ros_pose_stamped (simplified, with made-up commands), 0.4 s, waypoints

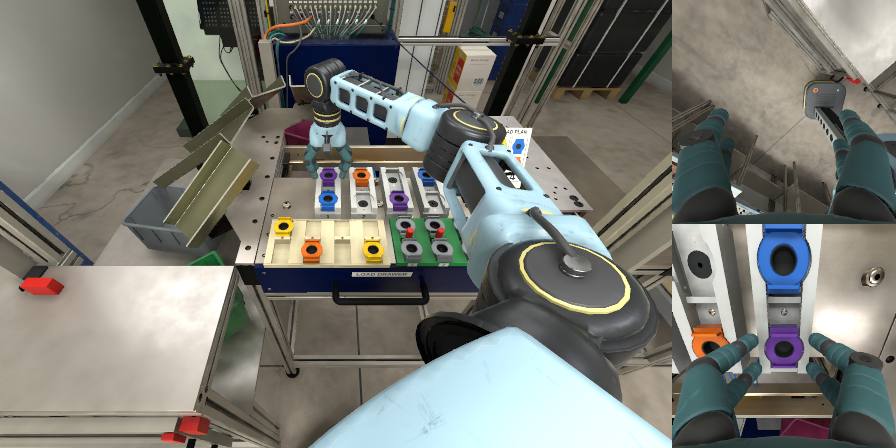R 563 -433 55, 0 0 -100, 66 75 0, 51, tips 18 -34 131, 19 33 131, -19 33 131, -19 -34 131. L 328 464 448, 0 0 -100, 0 -100 0, 112, tips 19 66 131, 19 -66 131, -19 -66 131, -19 66 131. Base. Head -42 48. Camera 112 -53 504, 50 -45 -75, -67 -74 0
right_pose: {position: {x: 0.5630, y: -0.4329, z: 0.0546}, orientation: {x: -0.353, y: -0.936, z: 0.001, w: 0.000}}
right_gripper: {position: 0.0515}
right_thumb: {thumb_x: 0.0183, thumb_y: -0.0342, thumb_z: 0.1306}
right_index: {index_x: 0.0186, index_y: 0.0335, index_z: 0.1309}
right_middle: {middle_x: -0.0186, middle_y: 0.0334, middle_z: 0.1310}
right_ring: {ring_x: -0.0186, ring_y: -0.0335, ring_z: 0.1308}
left_pose: {position: {x: 0.3278, y: 0.4643, z: 0.4480}, orientation: {x: 1.000, y: 0.000, z: -0.001, w: 0.000}}
left_gripper: {position: 0.1117}
left_thumb: {thumb_x: 0.0186, thumb_y: 0.0661, thumb_z: 0.1311}
left_index: {index_x: 0.0186, index_y: -0.0661, index_z: 0.1310}
left_middle: {middle_x: -0.0186, middle_y: -0.0661, middle_z: 0.1310}
left_ring: {ring_x: -0.0186, ring_y: 0.0661, ring_z: 0.1310}
base: {forward: 0.0000, left: 0.0000, turn_left: 0.000}
head: {pan: -0.732, tilt: 0.839}

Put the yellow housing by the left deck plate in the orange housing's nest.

right_pose: {position: {x: 0.5606, y: -0.4248, z: 0.0801}, orientation: {x: -0.353, y: -0.936, z: 0.001, w: 0.000}}
right_gripper: {position: 0.0637}
right_thumb: {thumb_x: 0.0184, thumb_y: -0.0405, thumb_z: 0.1306}
right_index: {index_x: 0.0186, index_y: 0.0404, index_z: 0.1307}
right_middle: {middle_x: -0.0186, middle_y: 0.0404, middle_z: 0.1308}
right_ring: {ring_x: -0.0186, ring_y: -0.0404, ring_z: 0.1306}
left_pose: {position: {x: 0.3277, y: 0.4643, z: 0.4480}, orientation: {x: 1.000, y: 0.000, z: 0.000, w: 0.000}}
head: {pan: -0.730, tilt: 0.838}
